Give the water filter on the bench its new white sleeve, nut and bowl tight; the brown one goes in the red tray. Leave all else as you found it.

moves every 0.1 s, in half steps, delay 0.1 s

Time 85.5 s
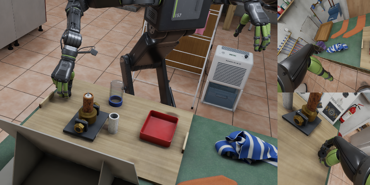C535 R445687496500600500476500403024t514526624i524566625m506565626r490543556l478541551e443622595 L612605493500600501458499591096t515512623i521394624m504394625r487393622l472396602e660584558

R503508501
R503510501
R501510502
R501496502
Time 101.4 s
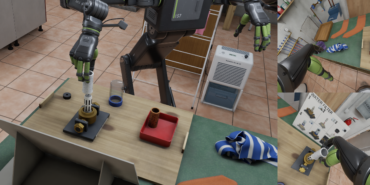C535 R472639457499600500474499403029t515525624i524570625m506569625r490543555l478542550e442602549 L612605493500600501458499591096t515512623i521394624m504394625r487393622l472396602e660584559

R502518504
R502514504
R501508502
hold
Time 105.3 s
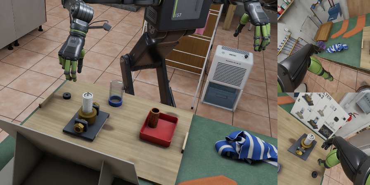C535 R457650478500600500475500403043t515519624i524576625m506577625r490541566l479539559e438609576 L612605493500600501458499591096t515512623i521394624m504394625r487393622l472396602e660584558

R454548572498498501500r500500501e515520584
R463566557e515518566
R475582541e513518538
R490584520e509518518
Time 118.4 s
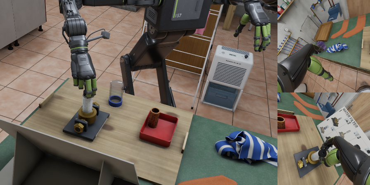C535 R472654457500600500532500405025t515528624i524567625m507569625r490541557l479540552e441605553 L612605492500600501458499591096t515512623i521394624m504394625r487393622l472396602e660584559

R502498504503582501500
R502498504503588501500
R500500504504592500500
R500500504504598500500
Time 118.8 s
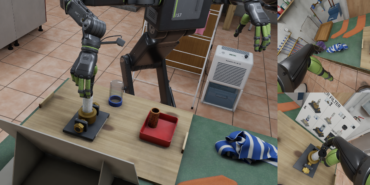C535 R472654457501600500470500405025t516528624i524568625m507569625r490542556l478541552e442603550 L612605492500600501458499591096t515512623i521394624m504394625r487393622l472396602e661584559

R500500504504604500500
R499502503504608500500
R499502503504608500500
R500502504504608500500
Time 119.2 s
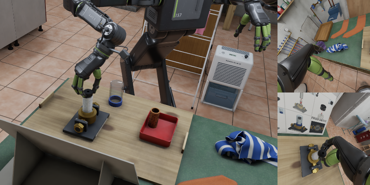C535 R473653457501600499412500453025t517527624i524567625m507568624r490542556l478541551e450598533 L612605493500600501458499591096t515512623i521394624m504394625r487393622l472396602e661584558

R500502504504608500500e565484427
R498500505504606500500t501521494m499491498r500501499
R498500505504602498500t500514497i499494499m499494499
R500500504502582499500t500504499i500499500m500499500r500499500
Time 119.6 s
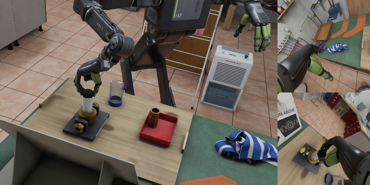C535 R473653457500600499405500532025t517526624i524566625m506567624r490542556l478541551e463595518 L612605492500600501458499591096t515512623i521394624m504394625r487393622l472396602e660584558

R500500504502558499500t500499500i500502500m501502500r500499500e536494474
R500500504499530498500t501498500i500505500m501504500
Rt501495500i500508500m500508500r500500501l500500501
Rt500494499m500506500r500499502
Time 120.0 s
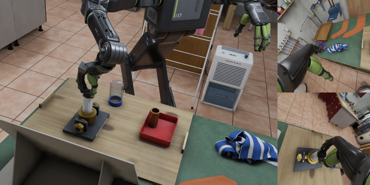C535 R473654457500600500429500570030t516523624i524568625m507569624r490542556l478541551e470595512 L612605493500600501458499591096t515512623i521394624m504394625r487393622l472396602e660583558

Rt499495500m500504501r500499506l501498505
Rt499498500i500502500r500499504l500499503
Rr500500503l501497504
R505498502t499501500r500500502l501499503
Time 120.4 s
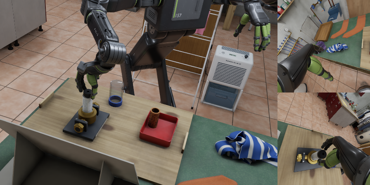C535 R473654457500600499429500571043t516517624i524575625m507575625r490540561l478540555e470595512 L612605493500600501458499591096t515512623i521394624m504394625r487393622l472396602e660584558

Rr500500502
Rr500500502
Rr500500502l500500502
Rr500500502
Rr500500502
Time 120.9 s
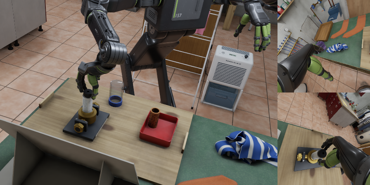C535 R473654457500600499429501570042t515518624i524575625m507575625r490540565l479539559e470595512 L612605493500600501458499591096t515512623i521394624m504394625r487393622l472396602e660584559

hold
hold
R501496502500480500500
R502496504500450500500
R500496504498420501500
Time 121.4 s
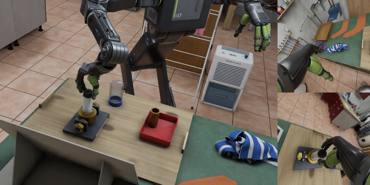C535 R473654457500600500422500562042t515518624i524575625m507575625r490540566l479539560e469595512 L612605492500600501458499591096t515512623i521394624m504394625r487393622l472396602e660584559

R500496504498398501500
R501496506498388501500
R503496505497386499500
R502496504497386499500
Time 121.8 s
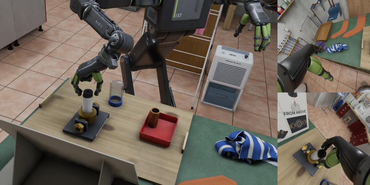C535 R473654457500600500401500489042t515518624i524575625m507575625r490540566l479539560e458596523 L612605493500600501458499591096t515512623i521394624m504394625r487393622l472396602e660584558

R502496504496382500500
R502494504496386500500
R500494504496392500500e461532582 Le496500497
R499494503496400500500
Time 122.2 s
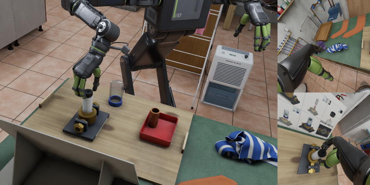C535 R472654457500600501444501417042t515518624i524575625m507575625r490540566l479539560e445601542 L612605493500600501458499591096t515512623i521394624m504394625r487393622l472396602e660584558

R501494502496410500500
R499494503496418500500
R498494501497422499500
R496494502497420499500
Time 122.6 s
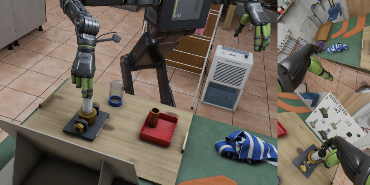C535 R472653457499600500509500400042t515518624i524575625m507575625r490540566l479539560e441605553 L612605493500600501458499591096t515512623i521394624m504394625r487393622l472396602e660584558

R498496501497420499500
R498498501496420502500
R501498502496418502500
R501498502498414501500
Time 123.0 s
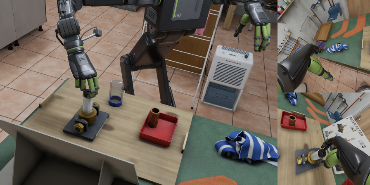C535 R472654457500600500566500425042t515518624i524575625m507575625r490540566l479539560e442604550 L612605493500600501458499591096t515512623i521394624m504394625r487393622l472396602e660584558

R501496502498404501500
R502496504496398502500t500505500i500496500m499495500
R504498503496410502500t500512500i500489500m499488500
R504498503499428503500i500489500m500488500
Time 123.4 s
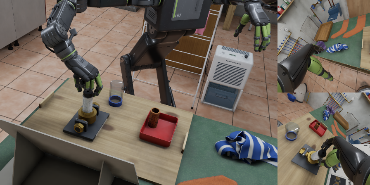C535 R472653457501600500599499487037t515521624i524573625m506572626r490540566l479539560e449599534 L612605492500600501458499591096t515512623i521394624m504394625r487393622l472396602e661584559

R502496504499456503500t500499500i499502500m500500499
R500498504500486500500t501506498i499501499m500499498r500500498l500501498
R498498505500516500500t501516495i499497498m500496497r500500497l501500497
R500496504500542500500t501516495i499494498m500493497r500500497l501500497
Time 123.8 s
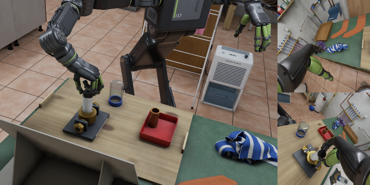C535 R473653457501600500599499511028t515526624i524570625m506569625r490540565l479539559e456597525 L612605492500600501458499591096t515512623i521394624m504394625r487393622l472396602e661584559

R501496506502570499500t501513496m500492497r500500497l501500497
R503496505504592498500t502517495i499490498m499487496r500500497
R502496504502600499500t502518495r500500497l500500498
R502494504501598497500i499490498r500500497l500500498e465530576 Le496500497
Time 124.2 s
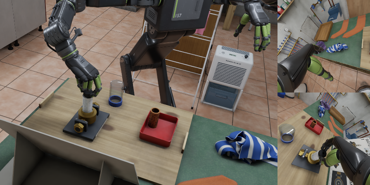C535 R473654457500600501590501456026t515528623i524568624m506569625r490540561l479539555e447600538 L612605493500600501458499591096t515512623i521394624m504394625r487393622l472396602e661584559

R500494504499588498500l500501498
R501496502499582498500r500501497l500501498
R501496502501580497500
R500496504502578499500e496504515
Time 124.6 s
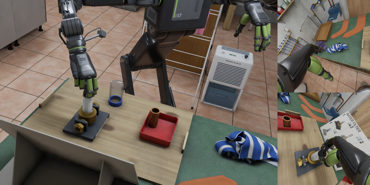C535 R472654457500600500544500410026t516528624i524568625m505568625r490541558l479540553e441604552 L612605493500600501458499591096t515512623i521394624m504394625r487393622l472396602e661584559

R500496504502578499500r499501499l500501499
R502498504502580499500
R502498504503584501500
R500500504504592500500r500502499l500501499
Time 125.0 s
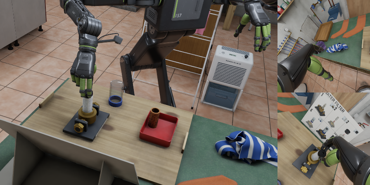C535 R472653457500600500484500401025t516528624i524569625m505568625r490542557l478541551e441604553 L612605492500600501458499591096t515512623i521394624m504394625r487393622l472396602e660584558

R499500503504598498500
R499500503504604498500
R499502503504606500500
R500502504504606500500e557476414
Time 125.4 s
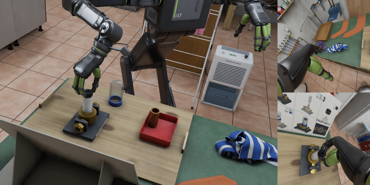C535 R473653457501600499420500440025t517527624i524568625m505567625r490543556l478542551e446600539 L612605493500600501458499591096t515512623i521394624m504394625r487393622l472396602e660584558

R500502504504608500500
R499502503504608500500
R498500505504606498500t499520494m501492497e562490435
R498500505502604499500t499517495i499494499m501493498
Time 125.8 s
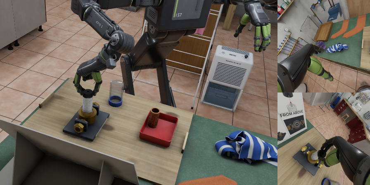C535 R473653457500600499401500517025t517526624i524567624m505566624r490543556l478542551e459596522 L612605492500600501458499591096t515512623i521394624m504394625r487393622l472396602e660583558

R499500503502588499500t499507498i499498499m500497499
R500500504502566499500t501500500i500501500m499501500e542494467
R500500504501538497500t501498500i500504500m499503500
R500498504499510498500t501497500i500506500m499505500
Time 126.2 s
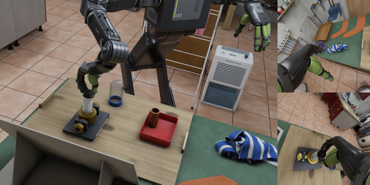C535 R473653457499600500427500568029t516524624i524567624m506567624r490543556l478542551e469595513 L612605492500600501458499591096t515512623i521394624m504394625r487393622l472396602e660584558

R502498504500476500500t500495500i500506501m500507501r500499502l500499501
R502498504500444500500t499495500r500498506l501498505
R502498504497416499500i500502501r500499504l500498504
R502498504497396499500t499499500i500501500m501502500r500497504l501499506e444500551
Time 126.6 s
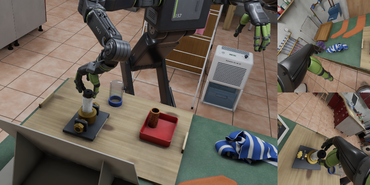C535 R473654457500600500412500547041t516518624i524574625m505574625r490542560l478540554e467594514 L612605492500600501458499591096t515512623i521394624m504394625r487393622l472396602e660584558

R502496504497386499500m501501500r500498504l501499504
R502496504497384499500l501499504
R502496504496382500500r500500502l500500502
R502496504496386500500r500500502l500500501
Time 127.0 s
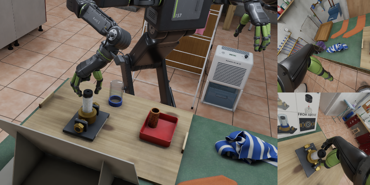C535 R472654457501600500407501463042t515518624i524575625m506575625r490539564l479539559e453597528 L612605493500600501458499591096t515512623i521394624m504394625r487393622l472396602e660584558

R502496504496390500500r500501501
R502496504496392500500r500501501e467532580
R499494503496402500500
R498494501495412498500
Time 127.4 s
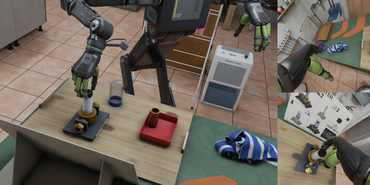C535 R472654457500600501465501406042t515518624i524575625m506575625r490540566l479539560e443603547 L612605493500600501458499591096t515512623i521394624m504394625r487393622l472396602e660584558

R496494502496418500500
R498494501496422500500
R498496501497422499500
R498496501497422499500
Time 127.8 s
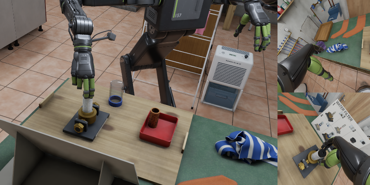C535 R472654458500600500527500404042t515518624i524575625m506575625r490540566l479539560e441605554 L612605493500600501458499591096t515512623i521394624m504394625r487393622l472396602e661584558

R500496500496420502500
R499496503496416502500
R501498502498412501500
R501498502498404501500
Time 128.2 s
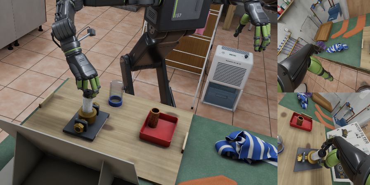C535 R472654458500600500579500439042t515518624i524575625m506575625r490540566l479539560e443603547 L612605493500600501458499591096t515512623i521394624m504394625r487393622l472396602e661584559

R502498504496402502500t500507500i500493500m500493500
R504496503496412502500t500512500i500489500m500488500
R504496503499430503500t500512500i500489500m500489500
R502496504499462503500t500500499i500501500m500501499
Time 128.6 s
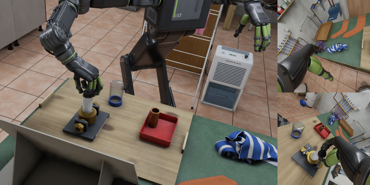C535 R473654457501600500600499503028t515526624i524568626m506568626r490540566l479539560e453597529 L612605492500600501458499591096t515512623i521394624m504394625r487393622l472396602e661584559

Rt500507497i499500498m500499497r500500498l500500498
Rt501516495i498495498m500495497r500500497l501500497
Rt501517495i499492498m500492497r500500497
R502496504500504500500t502518495i499489498m500488497r500500497l501501497
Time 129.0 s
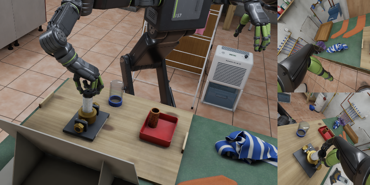C535 R472654457500600499599500513026t515528623i523568625m506569625r490540563l479539557e456597525 L612605493500600501458499591096t515512623i521394624m504394625r487393622l472396602e661584559

R500496504502522499500m500487496r500500497
R498496505502546499500r500500497l500500498
R498498505502576499500r500500497l500500498
R498496505502596499500l500500498
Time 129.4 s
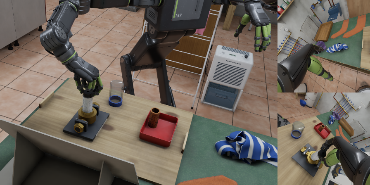C535 R473654457500600500599500488025t515528623i524567625m507568625r490540560l479540555e453598529 L612605492500600501458499591096t515512623i521394624m504394625r487393622l472396602e661584559

R498496505501598497500r500501498l500501498
R498496505499594498500e469530574
R498496505499588498500
R500496504501582497500i498489497m499488496r499501499l500501499
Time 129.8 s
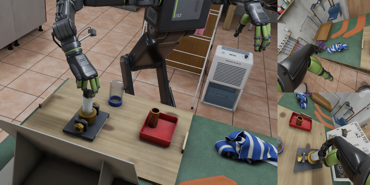C535 R472654457500600500567500426025t515529623i524568625m507569625r490541558l479541552e443603547 L612605493500600501458499591096t515512623i521394624m504394625r487393622l472396602e660584559

R500496504502580499500e493510528
R500496504502578499500
R499498503502580499500r500501499
R500498504503582501500
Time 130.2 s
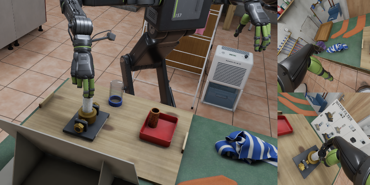C535 R472654457501600500512500401025t516529623i524568625m506568625r490542557l478541552e441605554 L612605492500600501458499591096t515512623i521394624m504394625r487393622l472396602e660584558

R500500504503588501500
R500500504504592500500
R498502505504598500500
R497502504504604500500
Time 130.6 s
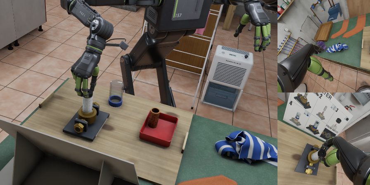C535 R472653457501600500447500415025t517528624i524568625m506568625r490542556l478542551e443602547 L612605493500600501458499591096t515512623i521394624m504394625r487393622l472396602e660584558

R497502504504608500500t499518494m500490497r500501499
R498502505504608500500
R498502505504606500500e562478420
R498502505504608500500t499521494i499491498m500492498
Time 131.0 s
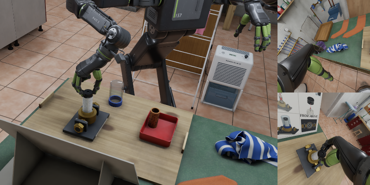C535 R473653457501600499402501480025t517526624i524566625m506566625r490543556l478542551e452598530 L612605492500600501458499591096t515512623i521394624m504394625r487393622l472396602e660584558

R498502505504608500500
R498502505504602500500t500515496i499495498m500495498
R500502504504584498500t501505499i499499499m500498499e552498456
R500502504502560499500t501499500i500502500m500501500
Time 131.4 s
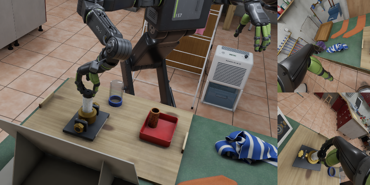C535 R473653457500600499416500554025t515525624i524565624m507566624r490543556l478542551e465596516 L612605492500600501458499591096t515512623i521394624m504394625r487393622l472396602e660583558

R500500504502532499500t501497500i500504501m500503500
R500500504502504499500t501496500i500506501m500506500r500500501e507496497
R502498504499470498500t501495500i500507501m500508501r500499502l500499504e490490507
R502498504497440499500t500495500i500506500r500498506l500499503
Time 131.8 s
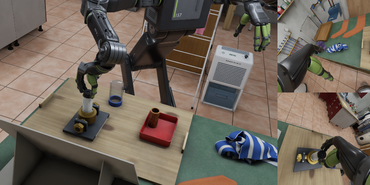C535 R472654457500600500426500567035t515521624i524570625m507571625r490543556l478541551e470595512 L612605492500600501458499591096t515512623i521394624m504394625r487393622l472396602e660583558

R502498504498410501500t500498500r500499504l501498505
R502496504498392501500r500497504l501499504
R503498505497386499500t500501500r500498504l501499504
R502496504497384499500l500500502
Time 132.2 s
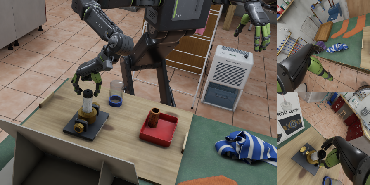C535 R472654457500600500400500502043t515518624i524575625m507575625r490540562l479539557e460595521 L612605493500600501458499591096t515512623i521394624m504394625r487393622l472396602e660584559

R502496504496384500500l500500502
R504496503496388500500r500501501l500500501
R502496504496392500500r500501501
R501494502496394500500r500501501e468530577
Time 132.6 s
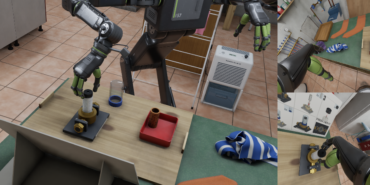C535 R472654457500600501434501425042t515518624i524575625m507575625r490540565l478539560e446600539 L612605493500600501458499591096t515512623i521394624m504394625r487393622l472396602e660584558

R499494503496404500500
R498494501496414500500
R496494502496418500500
R498494501496422497500
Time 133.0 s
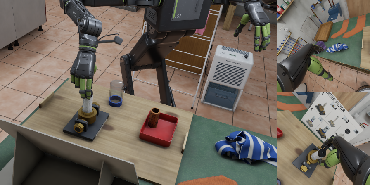C535 R472654457499600500500500400042t515518624i524575625m507575625r490540566l479539560e441605552 L612605493500600501458499591096t515512623i521394624m504394625r487393622l472396602e660584558

R498494501497424499500
R498496501497422499500
R498498501497418499500
R499498503496416502500
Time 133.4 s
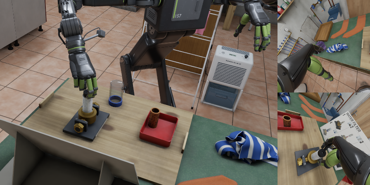C535 R472654458500600501557500418042t515518624i524575625m507575625r490540566l479539560e441604552 L612605493500600501458499591096t515512623i521394624m504394625r487393622l472396602e660584558

R501496502496412502500
R501498502499402503500
R503496501496402502500t500509500i500491500m500490500e556468403
R504496503496416502500t500512500i500488500m500488500
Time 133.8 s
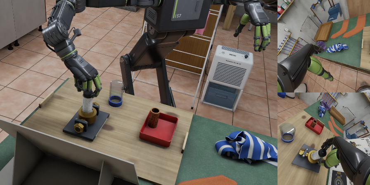C535 R472654458500600500597500475041t515519624i524575625m507575626r490540566l479539560e447600538 L612605493500600501458499591096t515512623i521394624m504394625r487393622l472396602e660584559

R504496503498438501500t499511500i500489500m500495500
R501498506501468502500t500500499i499501499m500499498
R496498506501498502500t501508497i499499498m500496497r500500498l500500498
R496498506500526500500t502516494i498494497m499492496r500500497l501500497
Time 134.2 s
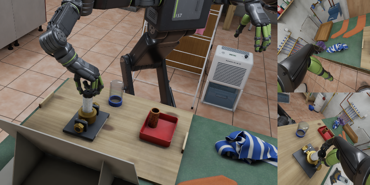C535 R473654457501600500599499512029t515526624i524569625m507570626r490540566l478539560e456597525 L612605492500600501458499591096t515512623i521394624m504394625r487393622l472396602e661584559

R498498505500554500500t502516495i499492498m499490496r500500497
R500496504502582499500t502517495i499489498m499487496r500500497l501501497
R500496504502596499500m500487496r500500497
R500496504501598497500r500500497l500500498e461530582
